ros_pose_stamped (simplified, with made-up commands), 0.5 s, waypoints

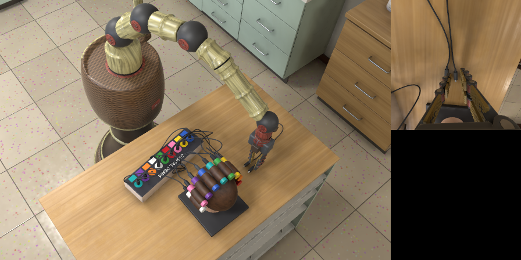R 774 -37 904, 1 -6 -100, 99 -10 1, 24. Base. Camera 1041 -910 2437, -31 46 -83, 81 58 2
pose: {position: {x: 0.7742, y: -0.0372, z: 0.9039}, orientation: {x: 0.742, y: 0.670, z: -0.017, w: 0.023}}
gripper: {position: 0.0239}
base: {forward: 0.0000, left: 0.0000, turn_left: 0.000}

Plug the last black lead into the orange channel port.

pose: {position: {x: 0.7770, y: -0.0412, z: 0.8797}, orientation: {x: 0.745, y: 0.667, z: -0.019, w: 0.022}}
base: {forward: 0.0000, left: 0.0001, turn_left: 0.000}
